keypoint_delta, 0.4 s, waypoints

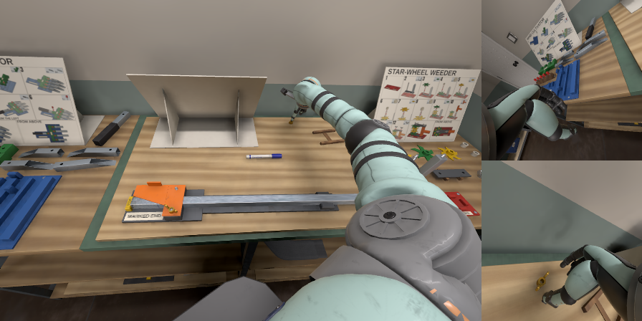R 276 487 707, -14 98 13, 69 0 73, 36, tips 13 6 105, 13 72 106, 6 37 62. L -479 404 53, 0 100 0, 69 0 -73, 32, tips 13 -17 105, 18 -61 106, 3 -62 106. Base. Head -33 44. Camera 551, 4 75 66, 100 -6 0

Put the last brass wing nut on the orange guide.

R497502501500501500500501500t500501500i500500500m500500500 L500500499502500498496500504t500500500i500501500m500501500 B500500500 E501500
